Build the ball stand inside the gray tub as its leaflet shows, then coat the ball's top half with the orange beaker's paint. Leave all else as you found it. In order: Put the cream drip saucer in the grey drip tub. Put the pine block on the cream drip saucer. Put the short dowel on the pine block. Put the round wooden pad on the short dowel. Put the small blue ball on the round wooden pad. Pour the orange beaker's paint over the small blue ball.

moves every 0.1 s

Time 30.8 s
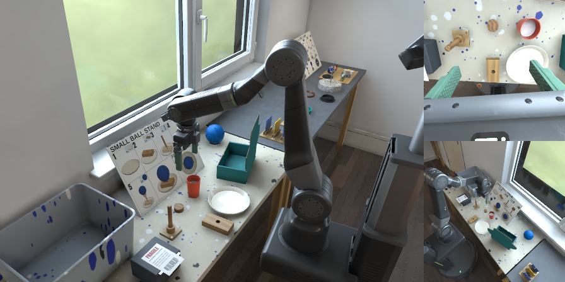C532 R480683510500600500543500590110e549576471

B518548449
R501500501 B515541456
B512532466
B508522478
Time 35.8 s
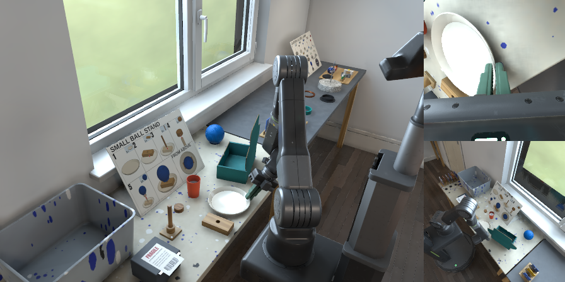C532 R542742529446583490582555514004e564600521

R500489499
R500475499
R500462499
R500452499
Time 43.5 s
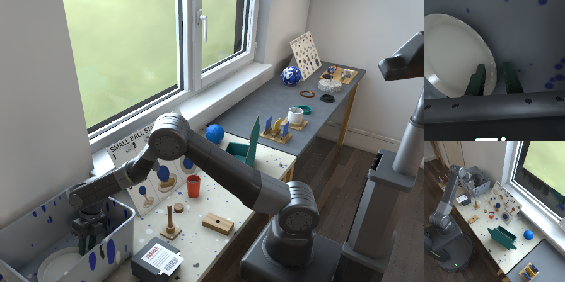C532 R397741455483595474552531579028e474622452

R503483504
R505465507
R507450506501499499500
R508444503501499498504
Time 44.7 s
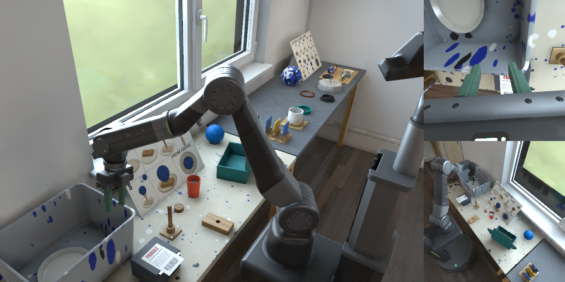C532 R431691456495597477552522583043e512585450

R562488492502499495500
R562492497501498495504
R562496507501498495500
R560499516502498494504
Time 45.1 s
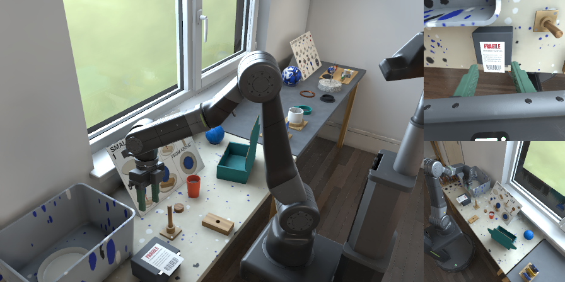C532 R455687454501598479552517584051e531576448

R556502526502498494500
R552504534502498495504
R549507540502499495500
R546511542502499495503
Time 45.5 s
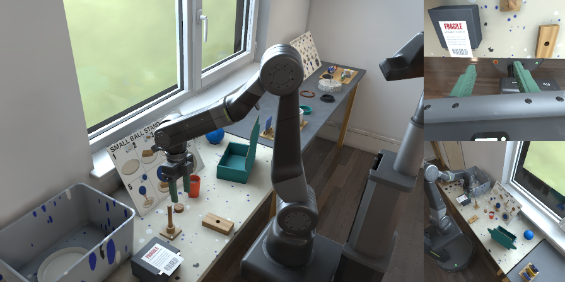C532 R478688467509598482550511586059e543573451

R543517542502498495500
R542523539502498495504
R541532534502499495500
R538539527502499496500
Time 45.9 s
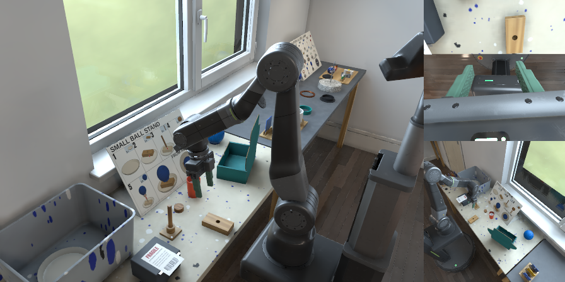C532 R500698486516597485549505587066e541574457

R531548519502498496500
R523552512502498496504
R513547506502499497500
R506536502
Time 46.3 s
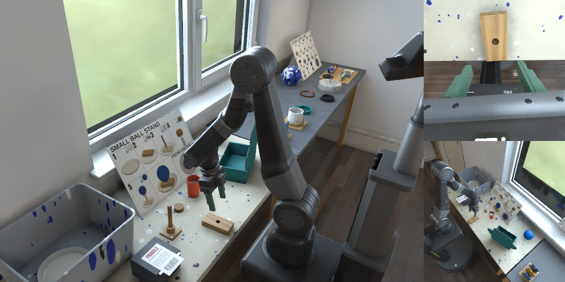C532 R510719492522597487548501588070e526580467

R503520500501500499500
hold
hold
hold
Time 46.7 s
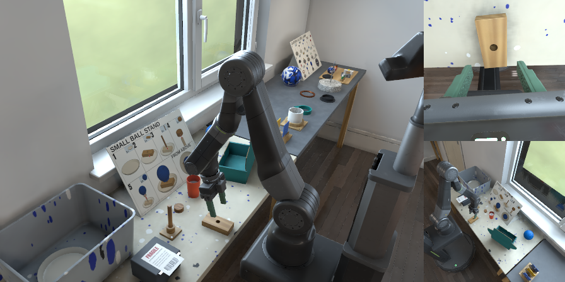C532 R510724492523597488548500588070e521583469

hold
hold
R500500500
hold
R500500499
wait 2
R501500500
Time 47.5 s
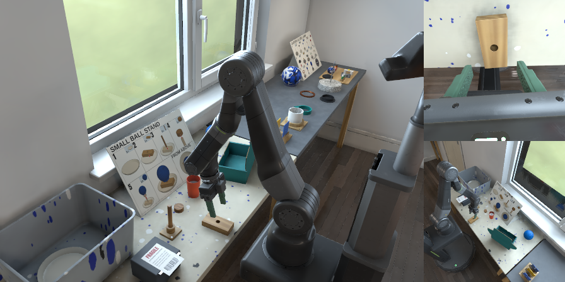C532 R510725492523597488548500588070e520583469

R501508500
R501521501
R500530501
R500532500
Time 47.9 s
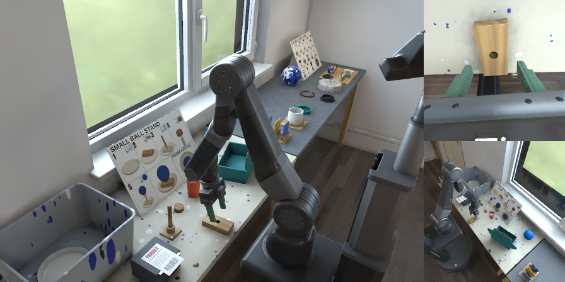C532 R510733492523597488548500588070e513589473

R501529500
R501524500
R500515500
R500506499
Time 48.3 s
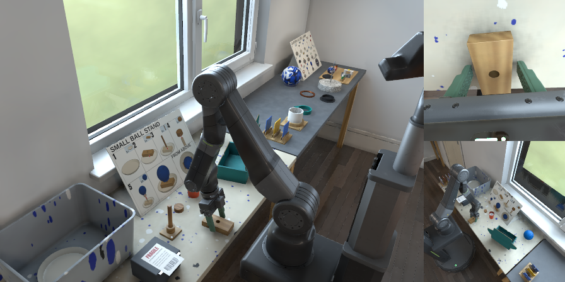C532 R510743492523596488548500588070e503597478

hold
hold
R501499500500500500460
R501499500500500500460
R501500500500500501460
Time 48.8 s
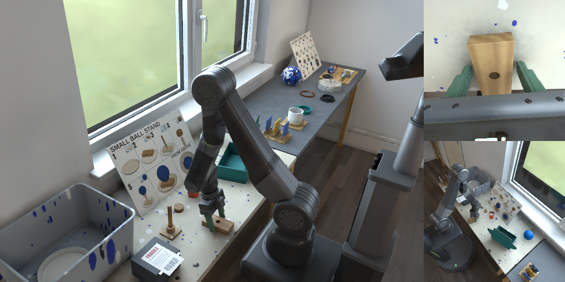C532 R510744492523597488548500588064e503597478

R501500499500500501460
R501500499500500500490
R501500500500500500490
R501500500500500500490
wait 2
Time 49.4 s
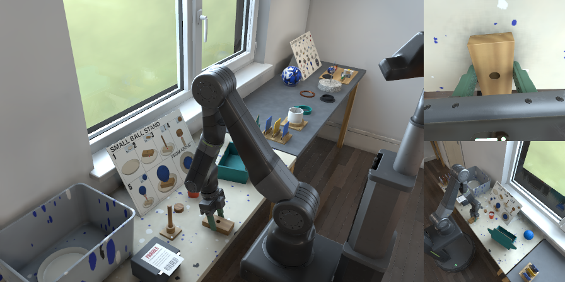C532 R510744492523597488548500588054e503597478

hold
hold
R500489500
R500476499500501500500
R498463498500504500500
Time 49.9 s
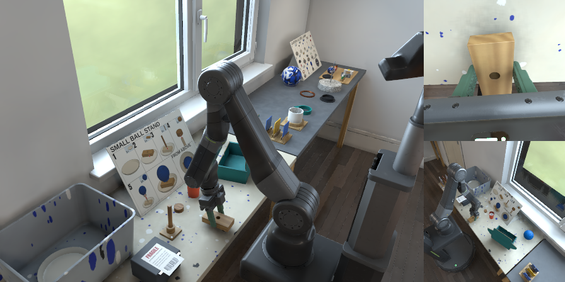C532 R510737492523597487549500587054e507593476

R495455497500506500500
R489449494500507500500
R482446491500509500500
R475448488500510500500
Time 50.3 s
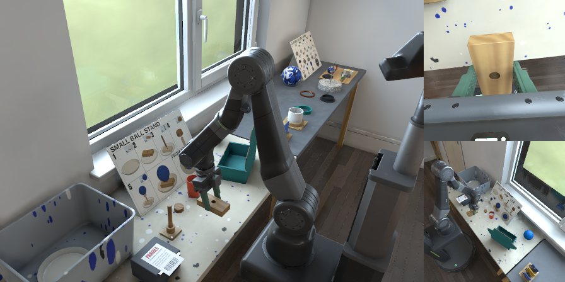C532 R504714489520597485559500580054e526580465

R468453485499510500500
R461460482499511500500
R456466481500512500500
R452471479500512500500
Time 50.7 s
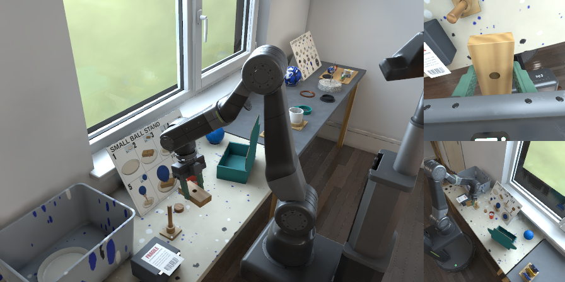C532 R486697481518597482572499569054e533576457

R450476478499513500500
R448481477499513501500
R447485477499513501500
R446488476500513500500
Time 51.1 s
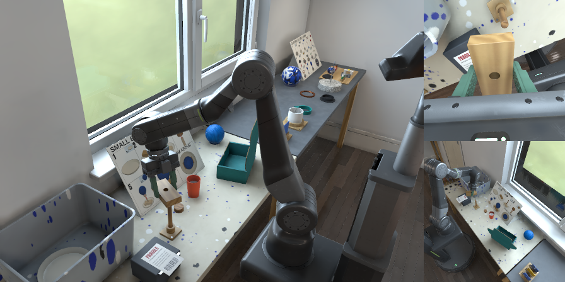C532 R463689471514597478584500554054e527578455

R446491476500513500500
R446494476500514501500
R446496477500514501500
R446498476499513501500
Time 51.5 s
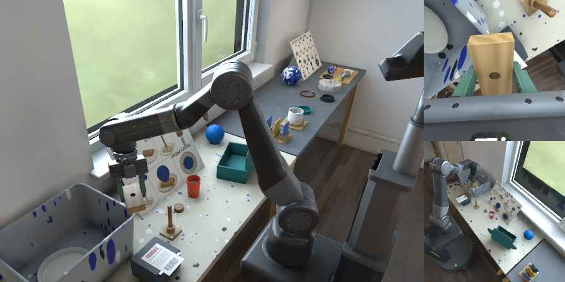C532 R441686461510597477593499537054e513584452

R445500476499513501500
R445502477500513501500
R446505477500512501500
R447509477500512501500
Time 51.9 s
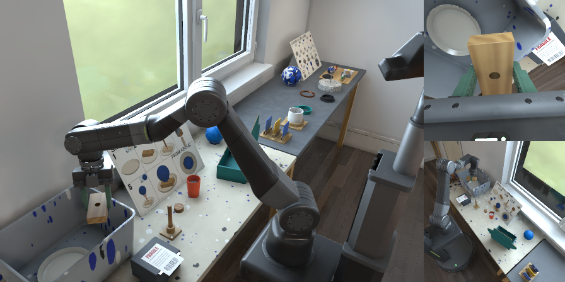C532 R414688449505597475599499517054e498595448

R448514478500512501500
R450522480500511501500
R454530481499510501500
R463540485499509501500
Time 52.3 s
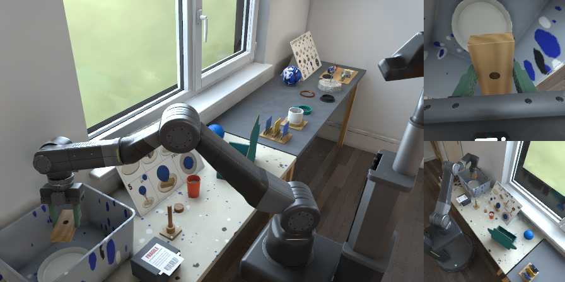C532 R392699440501597474600499501054e482611444

R473546490500509501500
R484543494500507501500
R494534498500504501500
R499519501500502501500
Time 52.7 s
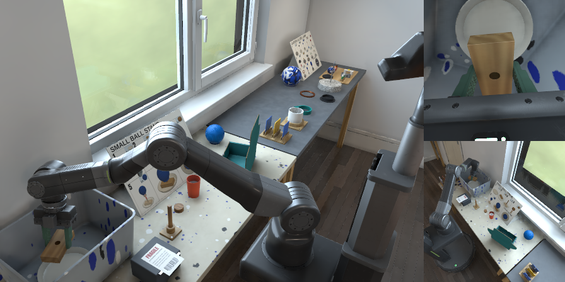C532 R386716437498597474600500492054e473623442

hold
hold
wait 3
R502499501
hold
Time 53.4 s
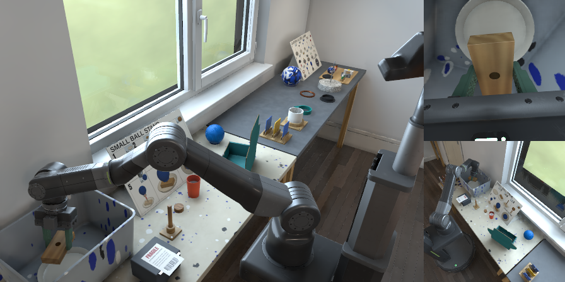C532 R386717438498597474600500491054e473624442

R502498501
hold
hold
hold
R503514500
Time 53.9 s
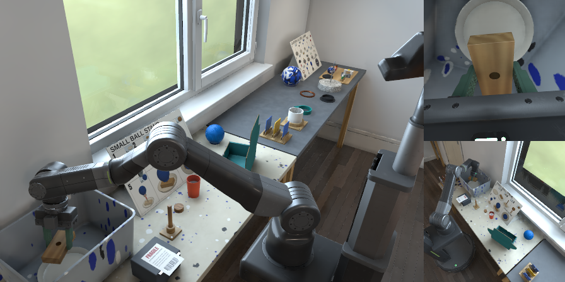C532 R386716438498597474600500491054e473623442

R504530500
R503538500
R502538500
R502533500
